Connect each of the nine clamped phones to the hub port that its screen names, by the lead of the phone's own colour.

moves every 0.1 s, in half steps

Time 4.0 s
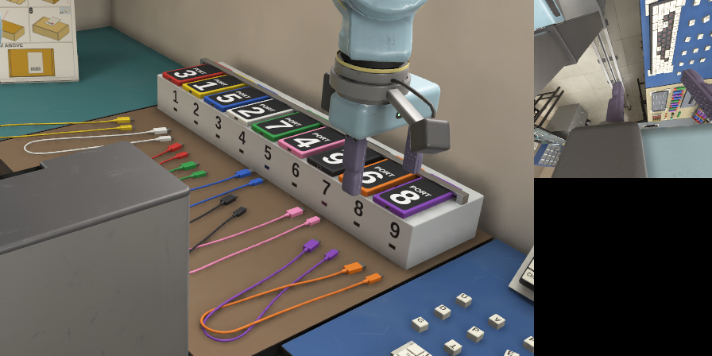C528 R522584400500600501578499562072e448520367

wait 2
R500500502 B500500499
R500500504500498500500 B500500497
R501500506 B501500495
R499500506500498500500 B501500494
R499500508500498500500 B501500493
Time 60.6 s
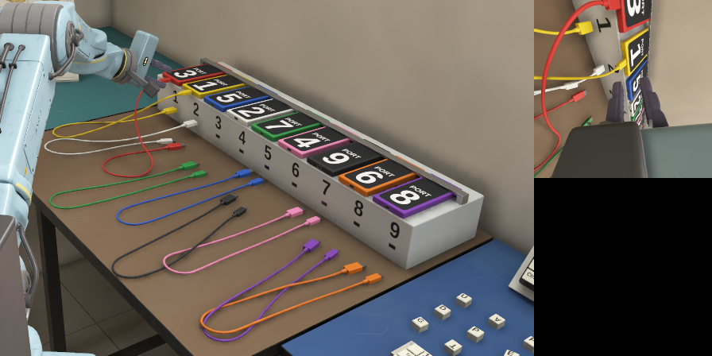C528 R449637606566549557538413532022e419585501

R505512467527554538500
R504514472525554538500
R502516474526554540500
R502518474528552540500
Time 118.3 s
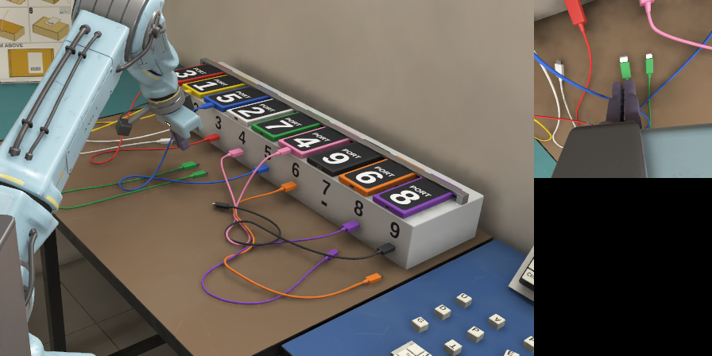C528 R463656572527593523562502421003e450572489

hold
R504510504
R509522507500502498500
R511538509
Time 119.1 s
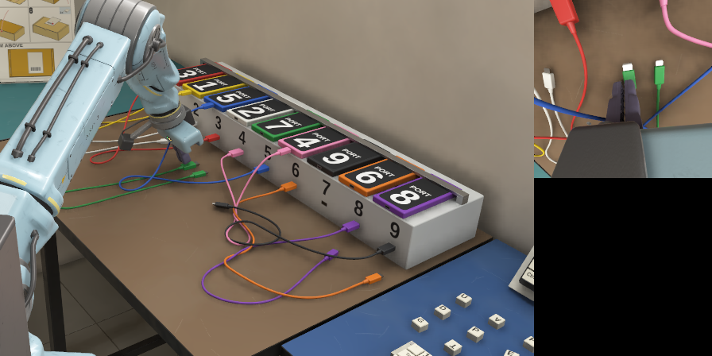C528 R463664575528593523561501421006e449578493

R494500501
hold
hold
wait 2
R502504500
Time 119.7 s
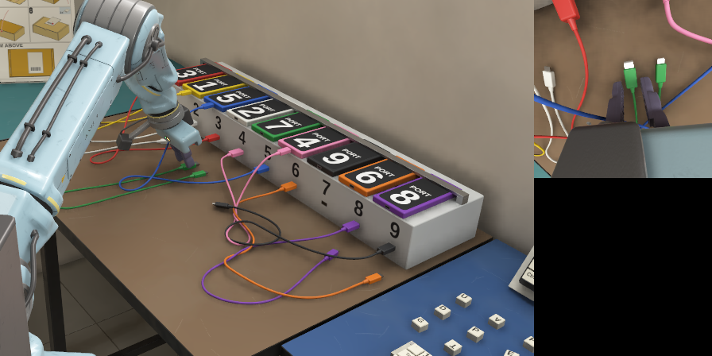C528 R463664575528593523561501421023e449578493

R502510502
R502512504
R502512502500500500477
R504506500
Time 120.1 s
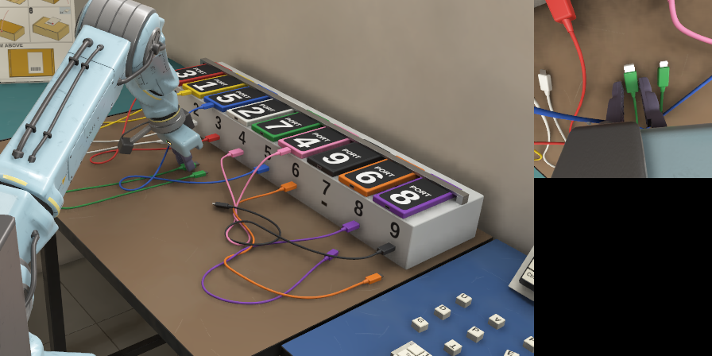C528 R463666575528593523561501421021e449579493

R504502498
hold
R502500498
hold
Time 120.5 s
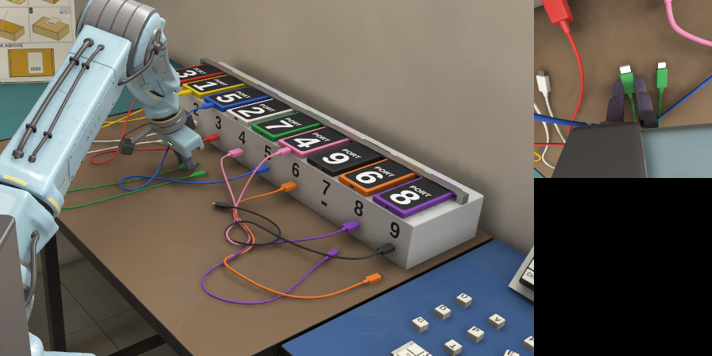C528 R464667575528593523561501421015e449579493

hold
R506492499
R510480499
R508454499
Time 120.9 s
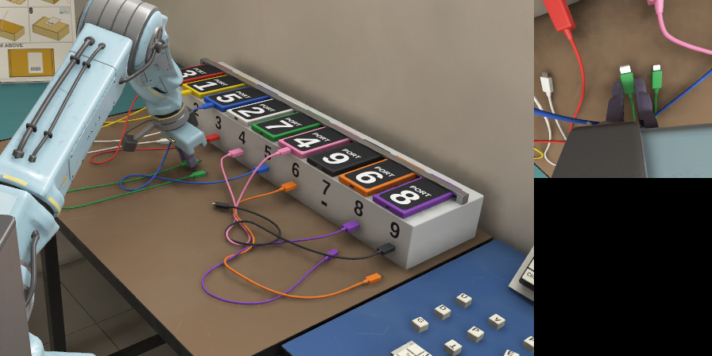C528 R465664575528593523561501421015e450578493

R504434498e506470477
R511426489
R526432478
R545450458
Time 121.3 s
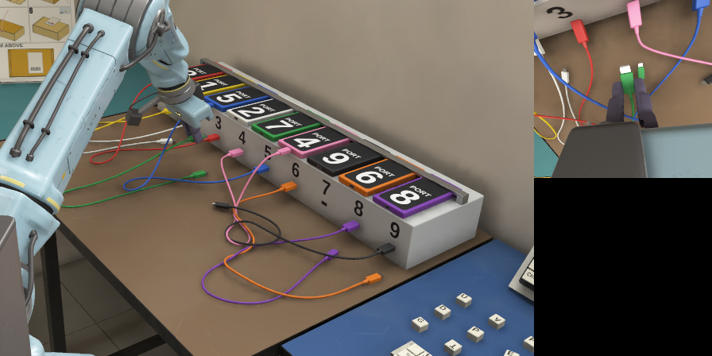C528 R468650572528593523561501421015e452570487

R565470442
R577478435500498500500
R575480435
R575480435
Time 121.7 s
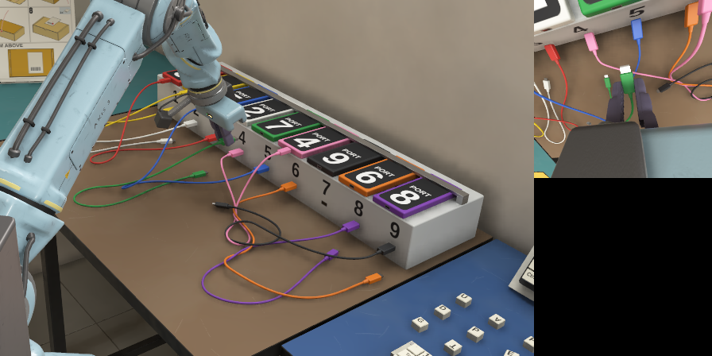C528 R483644559528593523562501421015e459561475

R577480435
R575484435e544478446
R575494437498498500500e546486450
R571520442
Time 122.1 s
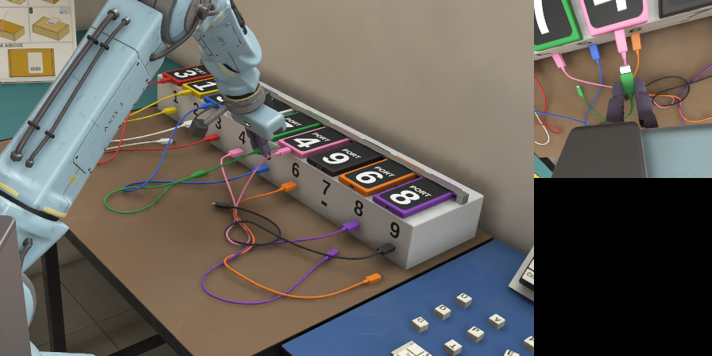C528 R502642543528593523562500422015e468556464

R563546444
R562562446
R560562449502500500500
R556558455502498500500
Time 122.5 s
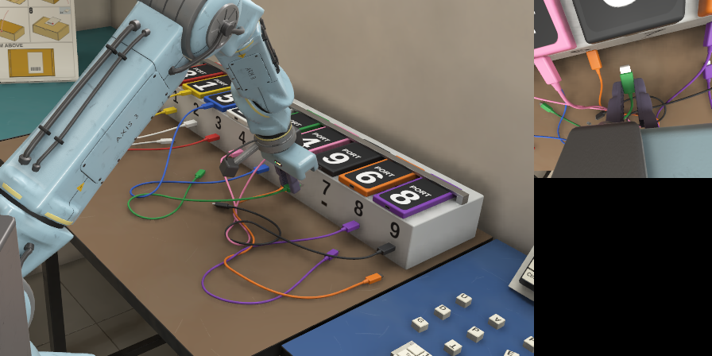C528 R513653533528593523563500422015e476559459

R551552463
R539534487
R524516504
R513504507
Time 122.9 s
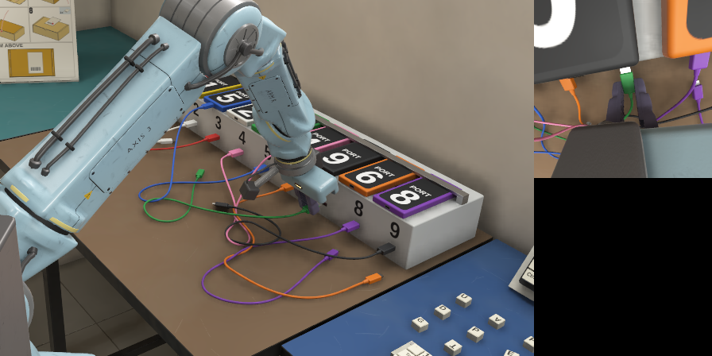C528 R522661529528593523563501423015e483564459

hold
hold
hold
R504500504
R509500509
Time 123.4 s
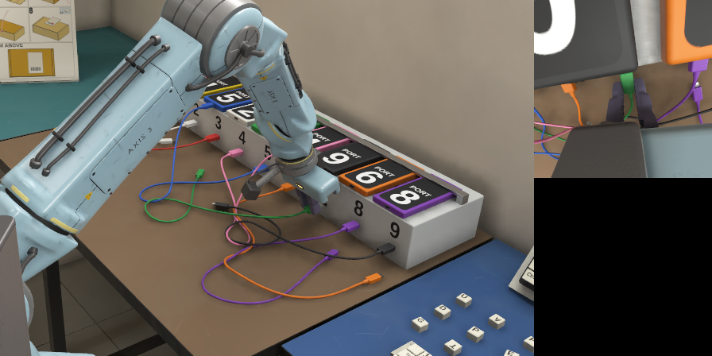C528 R523661529528593523563500422015e483564459

R515500511
R517500511502500498500
R521502512504498496500
R525504514
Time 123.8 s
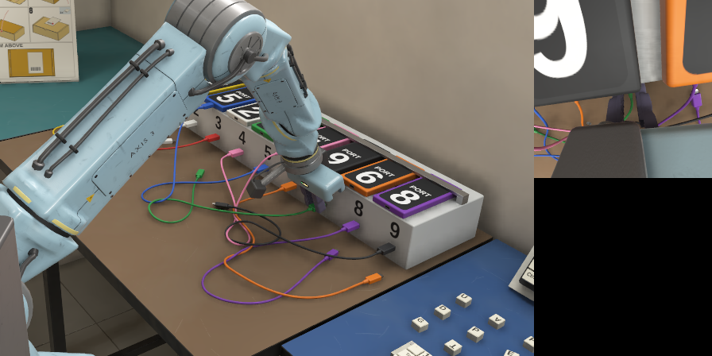C528 R525661531528593524563501423015e484566460

R523504512504498496500
hold
hold
R515502507502498498500
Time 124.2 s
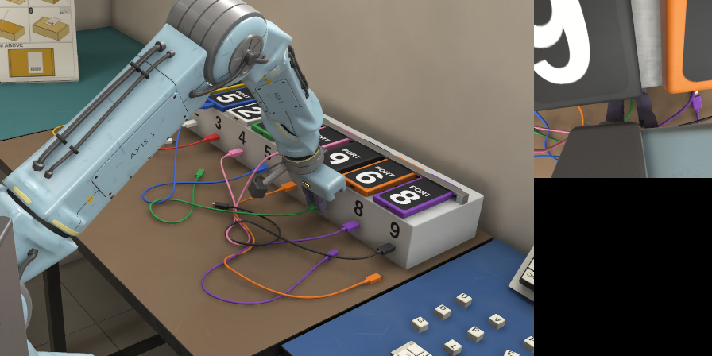C528 R526661532528593524563501423015e485567460

R508502505
R502500502500500500500
R498500498498500500500
R498500498
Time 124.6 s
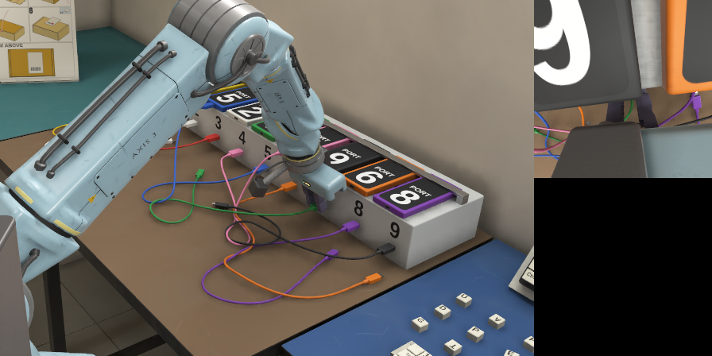C528 R526661532528593523563501423015e485567460

hold
hold
R498500498500502502510
R498500498500502502509
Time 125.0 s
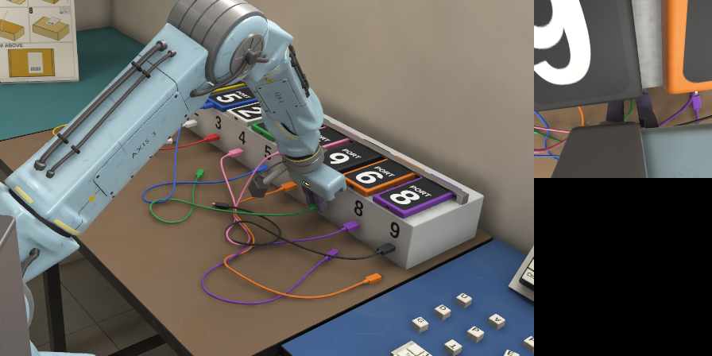C528 R525661532528593523563501422017e485567460

R498500498500500500500
hold
R498494498
R492484497
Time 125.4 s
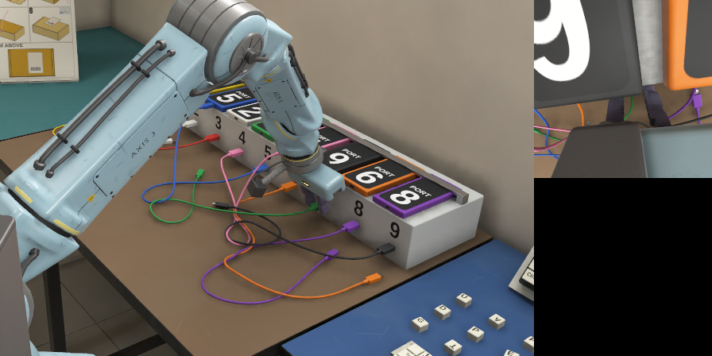C528 R525661532528593523563501422024e484566460

R490478479500498500500
R494476452500492500500
R502482426500486500497e510464435
R508490407500482500500
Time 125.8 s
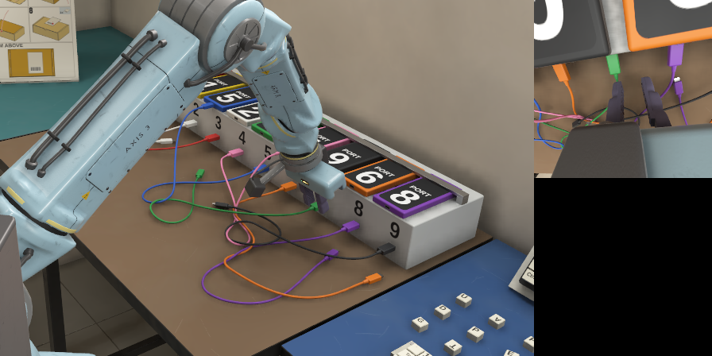C528 R524656524527593524566500425024e484559451

R512498405500480500497
R512500409500480500500
R508500429500484500500
R506500453500490500500
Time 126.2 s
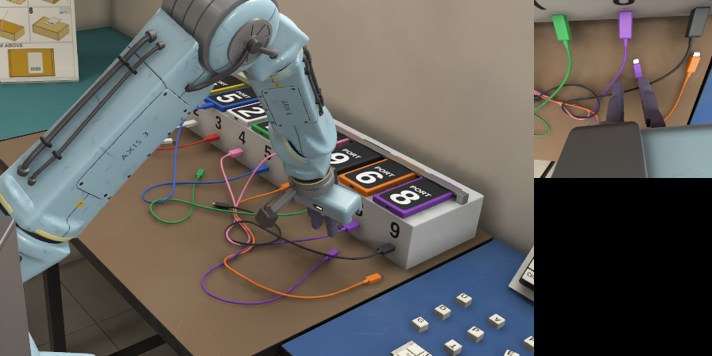C528 R526656503524593528577500436020e487554436

R504500476
hold
R500500498
hold
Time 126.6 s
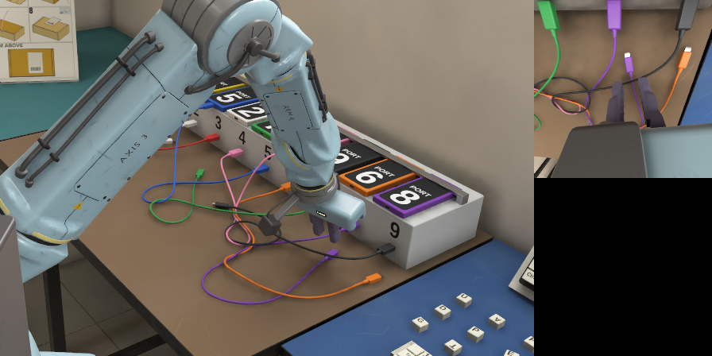C528 R527656500523593528578500438020e487554433

hold
R504512504500496500500
R509526507500494500500
R511540511500494500500
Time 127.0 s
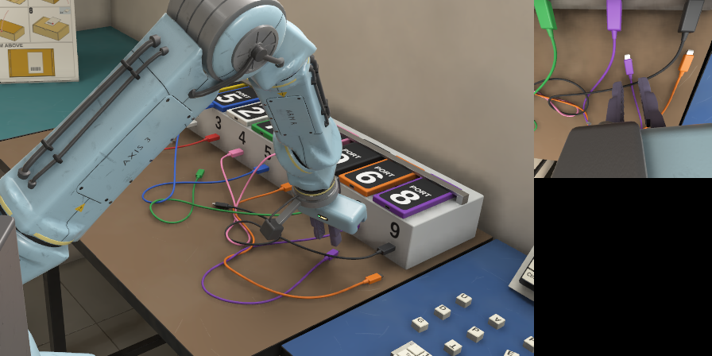C528 R528659500522593529580500439020e489556434

R509546513500494500500
R509540511
R507526507500500500480
R504512502
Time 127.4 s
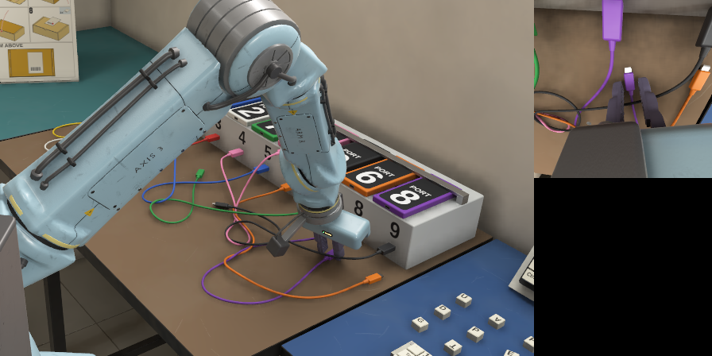C528 R530667503522593529581500441020e493561438

R504504500
hold
hold
hold
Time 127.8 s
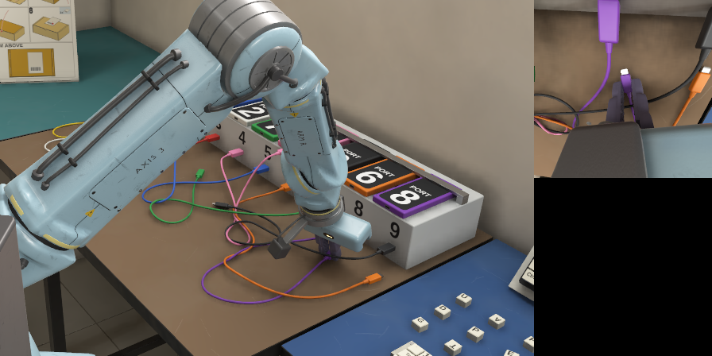C528 R530667502522593529581500441011e493561438

hold
R500500500
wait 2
R510498505
R521490510
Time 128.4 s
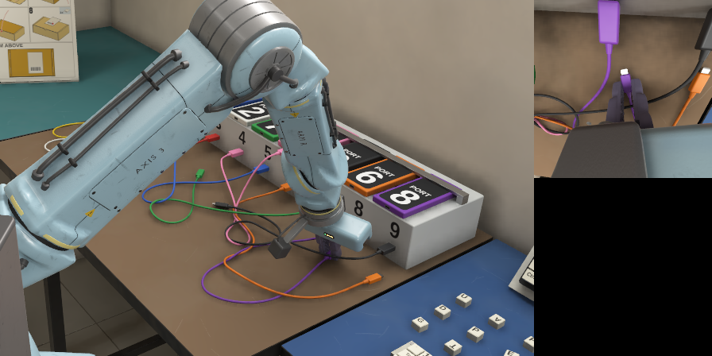C528 R531667503522593529581500441011e493562438

R519464508e508498477
R512440501500502500500e495482468
R521428492500512500500e485474471
R533434487500524500500e482474481
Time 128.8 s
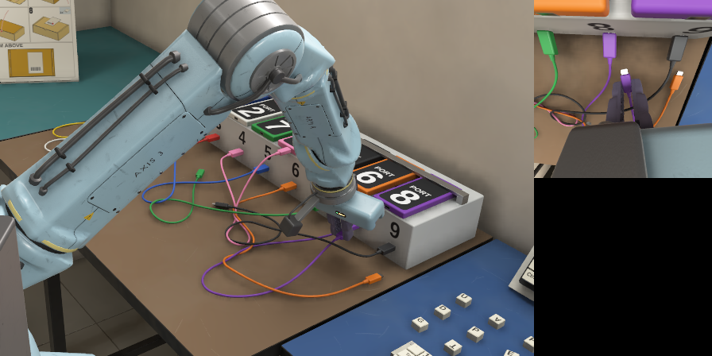C528 R534658503522593529580500440011e493559433

R545440482500532500500
R545450484500532500500
R538470497500520500500
R529488508500510500500
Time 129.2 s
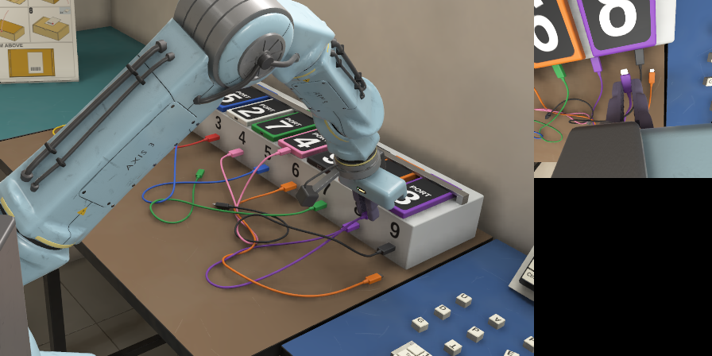C528 R544645500528593524564500423011e490556432

R517500509
hold
hold
hold
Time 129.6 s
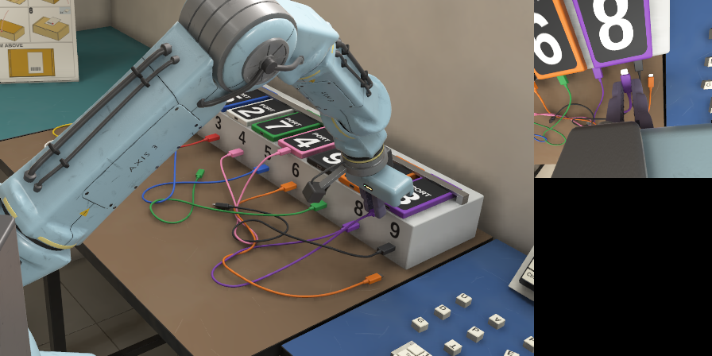C528 R546645502528593523563500422011e491557433

hold
hold
R504502504
R509502507
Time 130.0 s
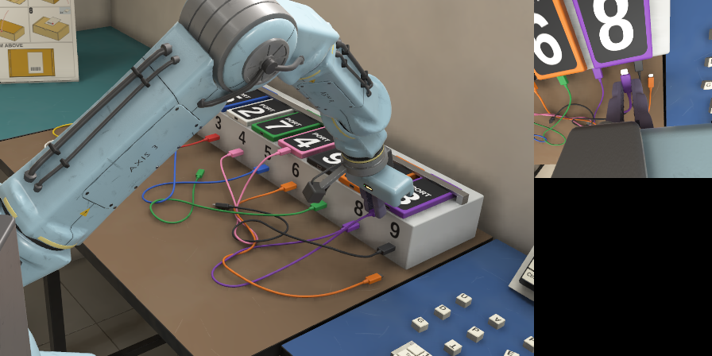C528 R546645502528593523563500422011e491558433

R513502511500500498500
R515502513502498498500
R517504517504498496500
R520504518
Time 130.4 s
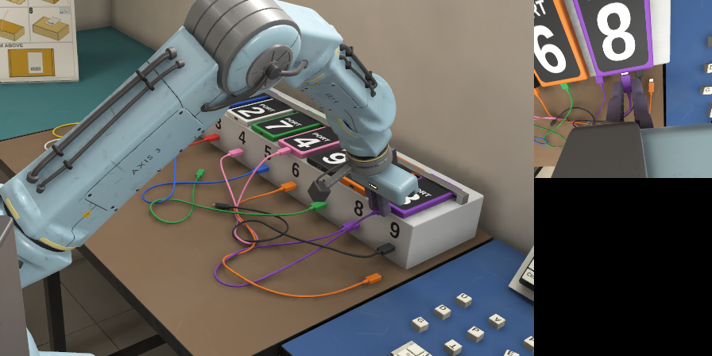C528 R549645504529593524563500423011e493559434

R515504515504498496500
hold
hold
R511504509502498498500
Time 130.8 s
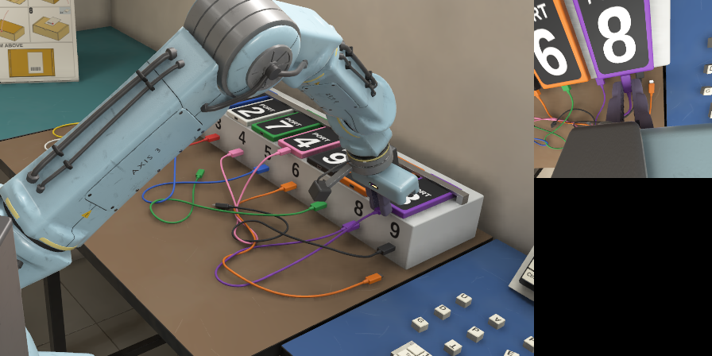C528 R549645504529593523563500422011e493560435

R506502505
R502502502500498500500
R498500498
R498500498500500502500
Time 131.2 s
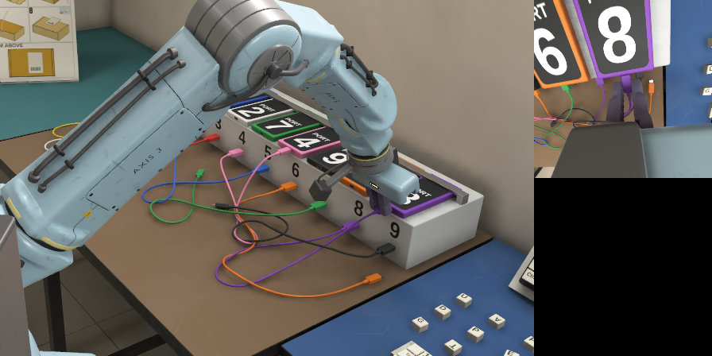C528 R549645504529593523563500423011e492559434

hold
hold
R498500498498500500510
R498500498498500500509
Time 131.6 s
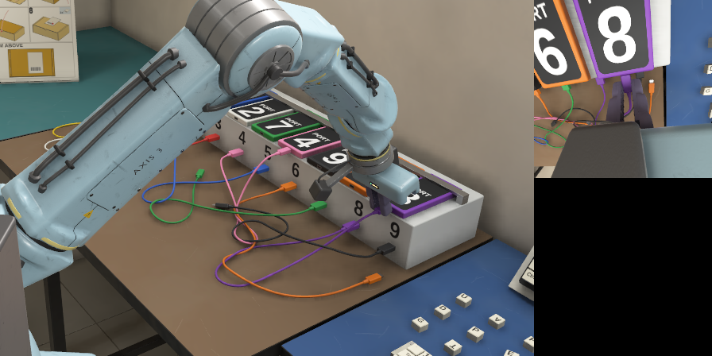C528 R549645504529593523563500423011e493559434

hold
hold
R498500498
R496492496
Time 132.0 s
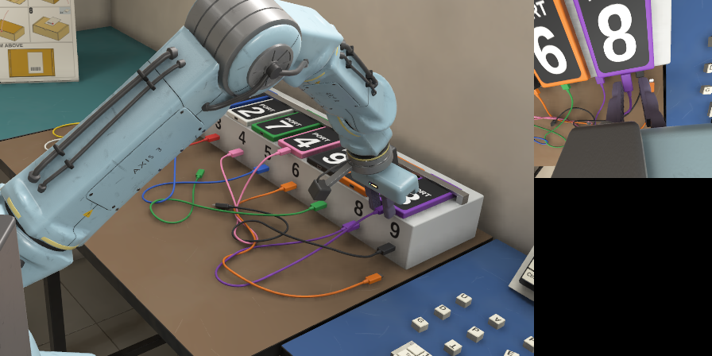C528 R548645504528593523563500423020e492559434

R491484493
R484478475500502500500
R480484456500506500500
R479510442502508500500
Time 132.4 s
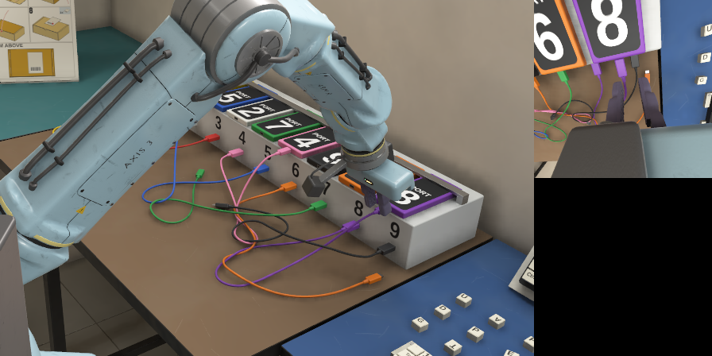C528 R545641498529593522562499421020e489554431

R483542437500510500500
R488558449500508502500e505502490
R491558465500506500500e512510497
R496544478500504500500e508510505
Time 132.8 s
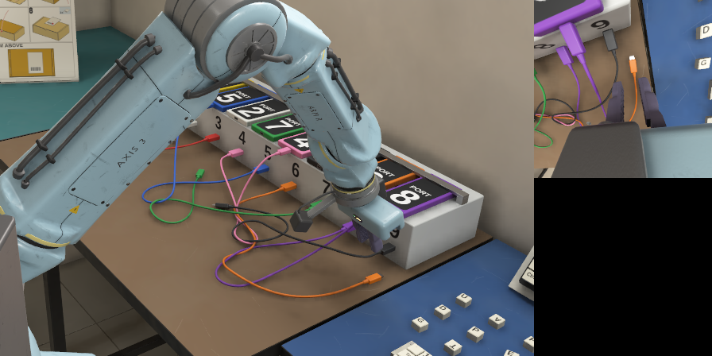C528 R542652487530593521557500418020e489553428

R495526488
R497512492
hold
hold
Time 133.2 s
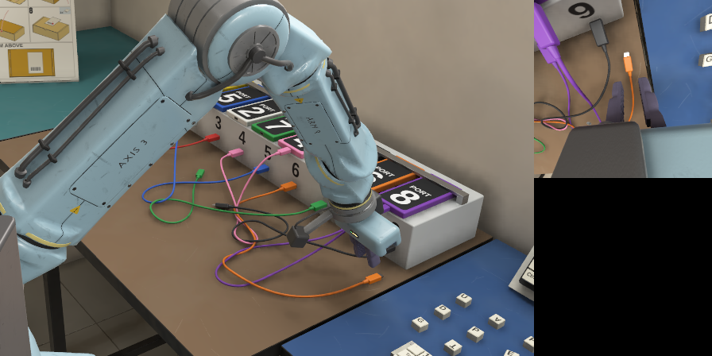C528 R542656485530593521556500417020e489554429

hold
R504512504
R511526507
R515540511
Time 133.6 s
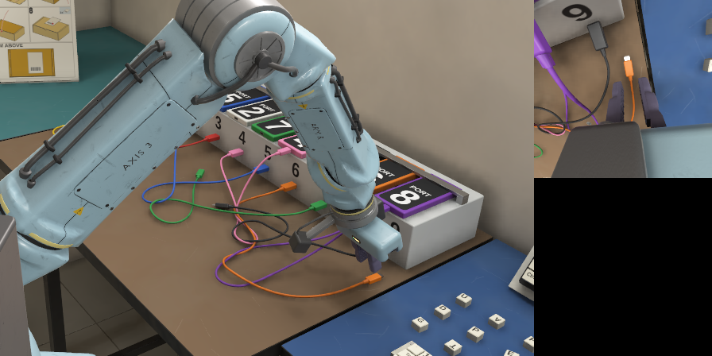C528 R543660487530593521557500418020e490556430

R515544511
R511538509
R506526503500500500480
R506512499
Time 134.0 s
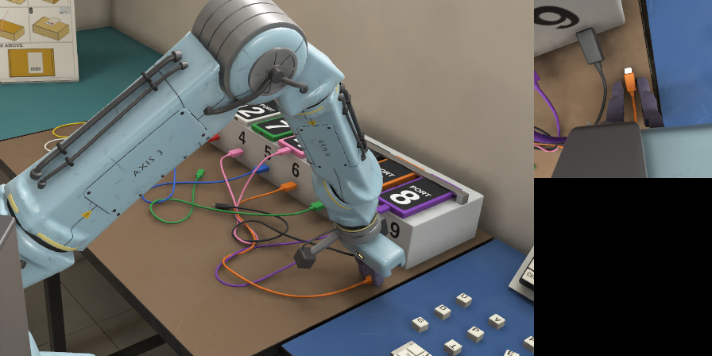C528 R545667488530593521557500418015e494561434

R506504497
hold
hold
hold
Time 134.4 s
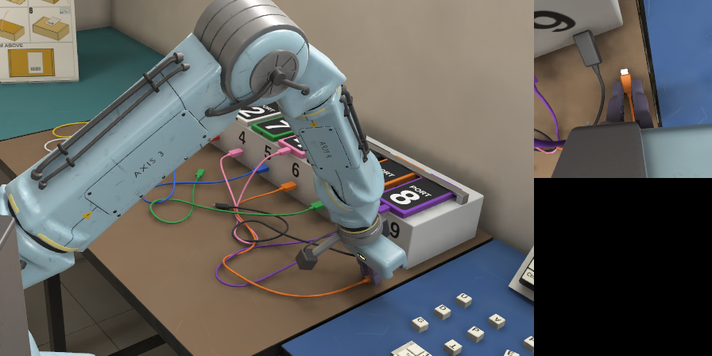C528 R546667488530593521557500418011e495562434

hold
hold
R500490498
R498474498
R496450500
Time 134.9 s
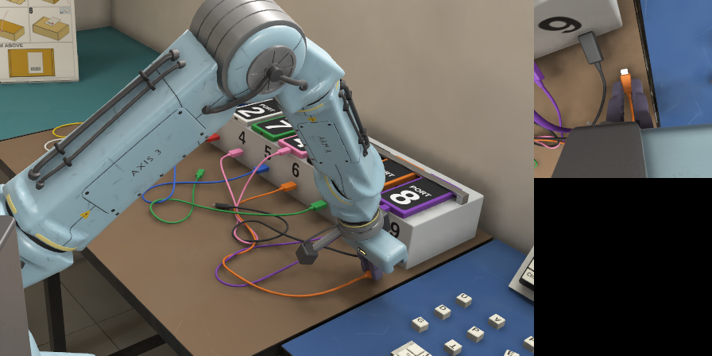C528 R546663487530593521556500417011e494560433

R495434506
R489418517500498500500
R483414532500496500500e472470482
R474422548500496500500
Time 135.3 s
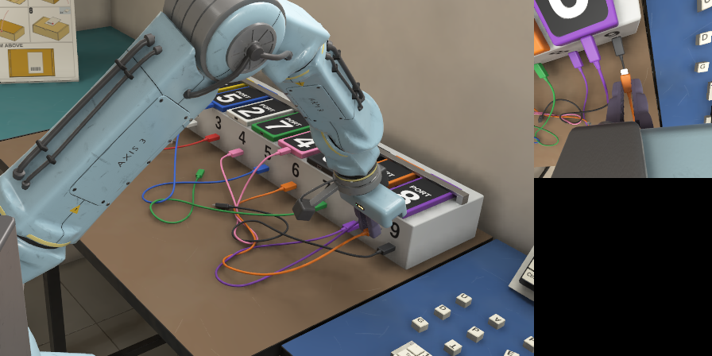C528 R542646492530593521558500418011e488553428

R469442561500496500500
R460474576500494500500
R459506580498492500500
R465522579500492500500
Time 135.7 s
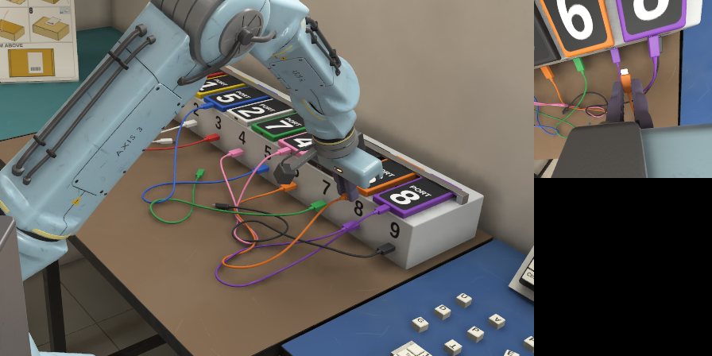C528 R535641506529593522561500421011e484552436

R472526569500494500500
R490518547
R506512528
R511504511
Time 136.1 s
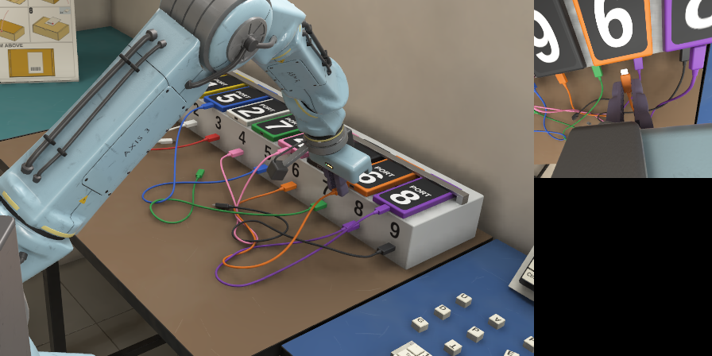C528 R533645518528593523563500422011e485557444

R504502504
hold
hold
R504500504
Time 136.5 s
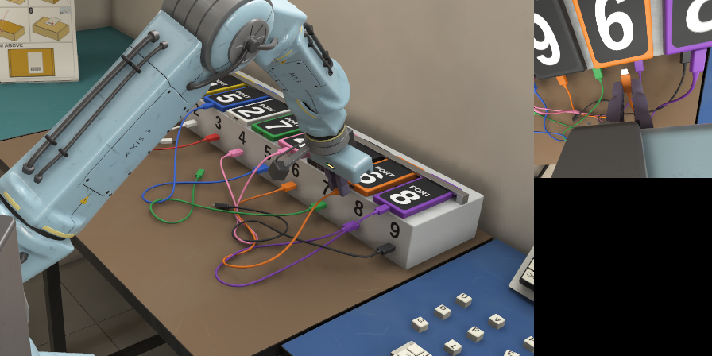C528 R533645518528593523563500422011e485557445

R511498507502500500500
R515500509
R517502511502500498500e514512501
R519502512504498496500
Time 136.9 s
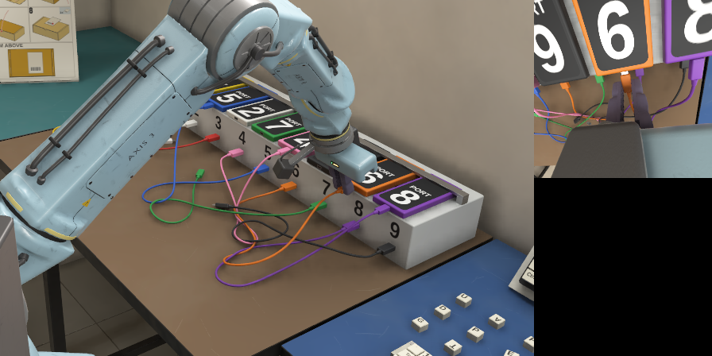C528 R535645519528593523563500422011e487559445

R523504514505498494500
R519504510
hold
hold
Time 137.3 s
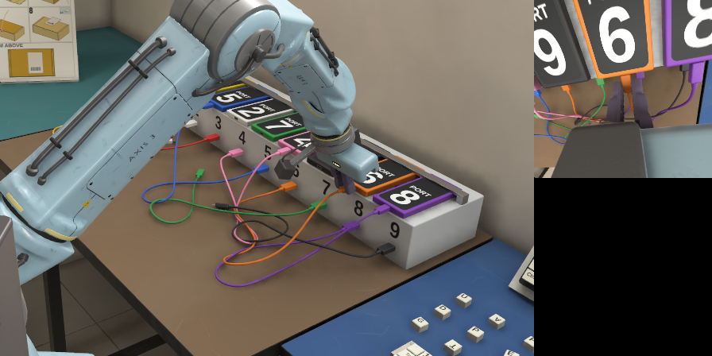C528 R536645520529593524563501422011e488560445

R513502507502498498500
R508502505500498498500
R502500502500500500500
R498500498500500500500
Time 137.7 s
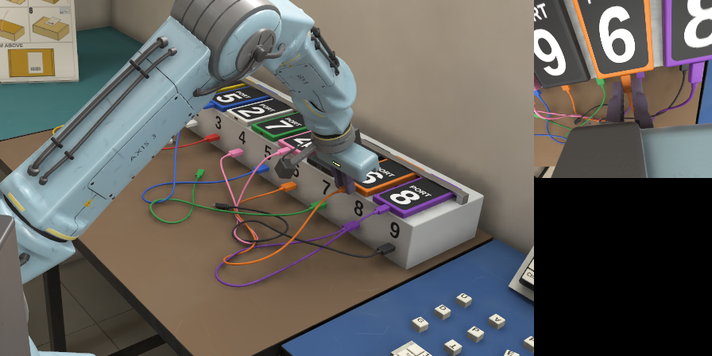C528 R536645520528593524563501422011e488559445

hold
hold
R498500498498500502510
R498500498498500502509
